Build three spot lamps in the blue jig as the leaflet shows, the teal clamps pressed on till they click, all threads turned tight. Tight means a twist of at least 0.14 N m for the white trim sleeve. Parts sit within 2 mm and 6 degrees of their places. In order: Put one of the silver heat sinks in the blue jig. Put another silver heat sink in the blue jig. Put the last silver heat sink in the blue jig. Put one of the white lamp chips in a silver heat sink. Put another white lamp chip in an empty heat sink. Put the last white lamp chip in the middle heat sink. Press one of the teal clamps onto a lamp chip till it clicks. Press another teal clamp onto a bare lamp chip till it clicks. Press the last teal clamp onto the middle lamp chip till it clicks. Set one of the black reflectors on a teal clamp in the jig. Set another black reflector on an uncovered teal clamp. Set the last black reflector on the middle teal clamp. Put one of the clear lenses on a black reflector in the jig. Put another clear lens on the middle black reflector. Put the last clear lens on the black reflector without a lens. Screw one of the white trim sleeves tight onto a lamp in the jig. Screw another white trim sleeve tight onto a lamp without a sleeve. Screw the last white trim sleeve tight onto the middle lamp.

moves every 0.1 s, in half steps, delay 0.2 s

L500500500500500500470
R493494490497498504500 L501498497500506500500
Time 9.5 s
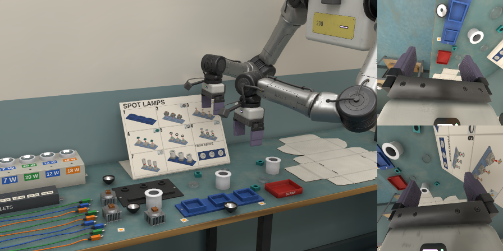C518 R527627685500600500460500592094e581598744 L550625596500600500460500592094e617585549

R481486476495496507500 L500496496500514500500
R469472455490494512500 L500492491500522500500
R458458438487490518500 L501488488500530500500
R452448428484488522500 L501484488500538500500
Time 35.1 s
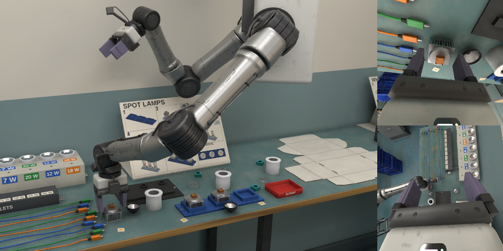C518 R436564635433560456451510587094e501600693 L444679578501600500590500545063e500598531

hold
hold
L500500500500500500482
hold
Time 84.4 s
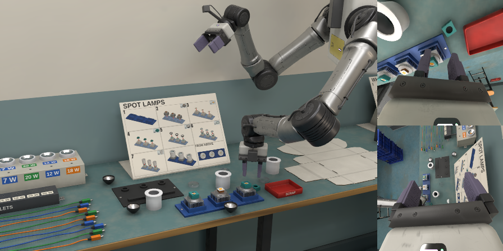C518 R517564671433560456451510587094e582600730 L560667624500600500597500475039e590596553

L510504515500538500500
L509506513500538500500
L508506512500538500500
L508510512500536500500
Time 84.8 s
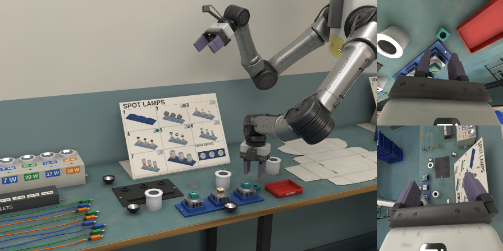C518 R517564671433560456451510587094e582600730 L562668627500600500588500453039e587595554

L509514513500534500500
L511530517500524500500
L512546519500512500500
L509544513
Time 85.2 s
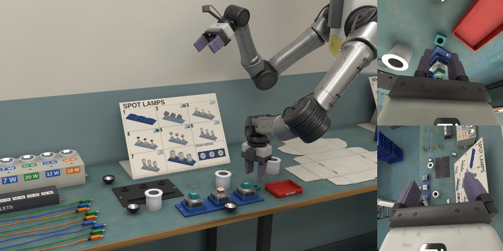C518 R517564671433560456451510587094e582600730 L564670630500600500573500432039e585595556

L504530507
L500512500
hold
L500500500
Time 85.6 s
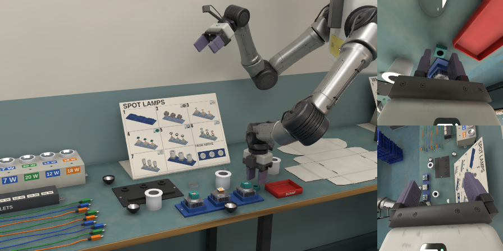C518 R517564671433560456451510587094e582600730 L565678633500600500569500428039e586599560

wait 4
L497500499
hold
hold
hold
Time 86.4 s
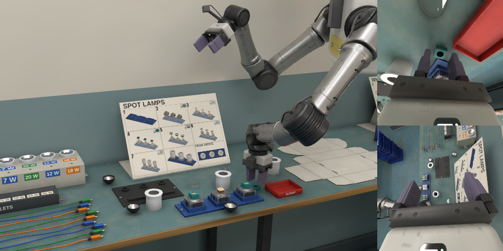C518 R517564671433560456451510587094e582600730 L565678632500600500569500428039e586599561

L500504500500506500500
L499510498500512500500
L501516497500516500500
L501518497499516498500
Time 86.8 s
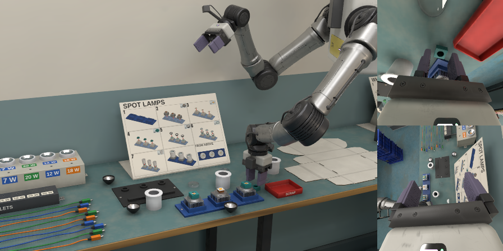C518 R517564671433560456451510587094e582600730 L565679632500600500567500425039e586599561

L502522499
L500524500500504500500
L502518499
hold
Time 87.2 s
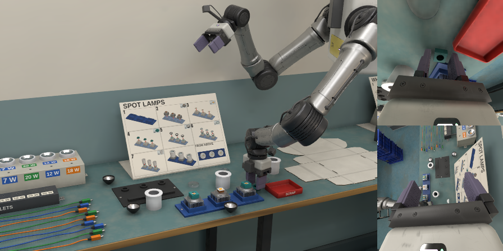C518 R517564671433560456451510587094e582600730 L565684632500600500561500421039e586600562

hold
L498500501500500500477
hold
hold
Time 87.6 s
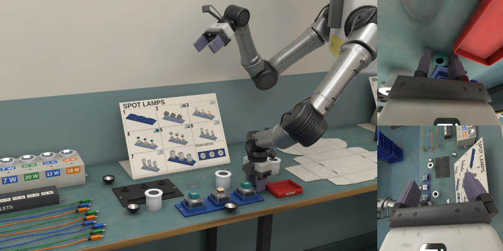C518 R517564671433560456451510587094e582600730 L565685632500600500561500420039e586600563

hold
hold
hold
hold
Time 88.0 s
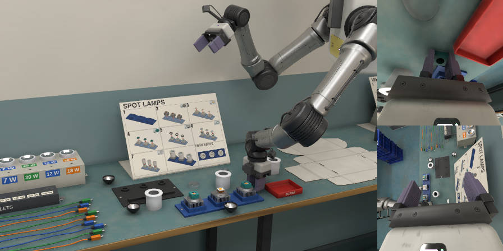C518 R517564671433560456451510587094e582600730 L565685632500600500561500420026e586600563

hold
L500478500
L499452498
L485426488
L470420475500502500500
L447432457500510500500
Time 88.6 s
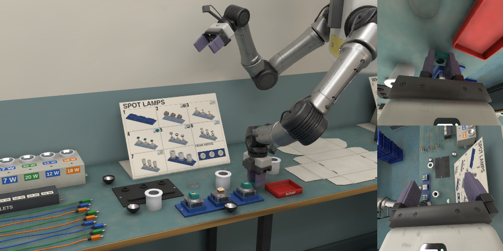C518 R517564671433560456451510587094e582600730 L565678632500600500561500420026e585599561

L431458443500518500500
L418480434500518500500
L413494430500518500500
L413500430500516500500
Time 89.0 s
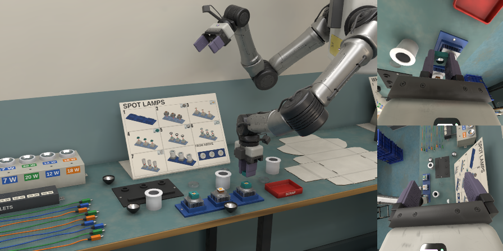C518 R517564671433560456451510587094e582600730 L552666621500600500553500415026e582587552

L418502434500516500500
L429506444500514500500
L447512457500510500500
L472514476500506500500
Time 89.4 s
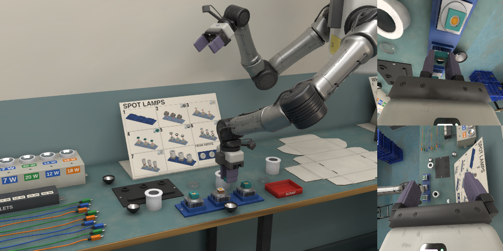C518 R517564671433560456451510587094e582600730 L537666608500600500544500410026e580583550

L489512492
hold
L501504502
hold
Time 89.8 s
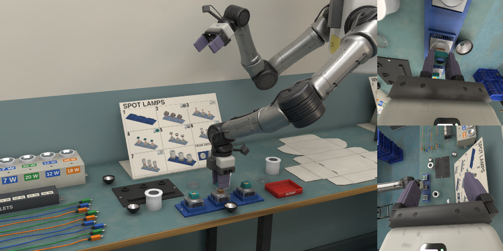C518 R517564671433560456451510587094e582600730 L531669604500600500540500409026e579583551

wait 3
L500502500
L500504500
L500510500
L500514500
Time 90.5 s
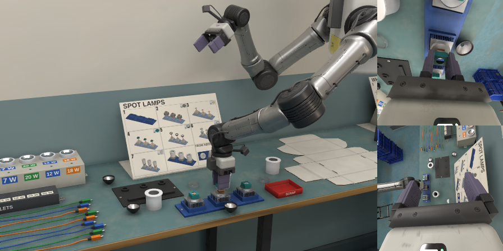C518 R517564671433560456451510587094e582600730 L531669604500600500541500409026e579583551

L502518499
L499518498
L499518498
L500516500
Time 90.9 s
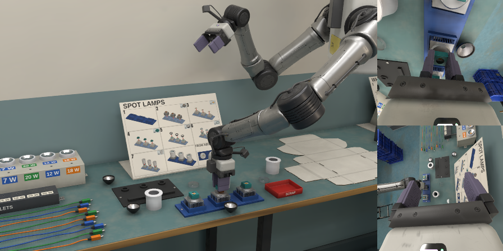C518 R517564671433560456451510587094e582600730 L531672604501600500541500409026e579585553

L502522499
L502528499
L502528499
Le497508508
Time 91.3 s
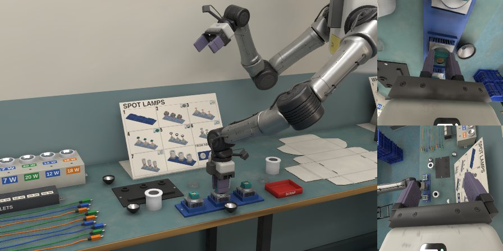C518 R517564671433560456451510587094e582600730 L531673604501600500541500409026e579585553

hold
hold
L502520499
L502514499
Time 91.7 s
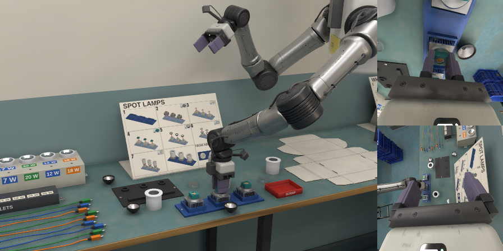C518 R517565671433560456451510587094e582600730 L531673604501600500541500409026e579584553

L502506499
L502502499500500500513
L502500499
hold
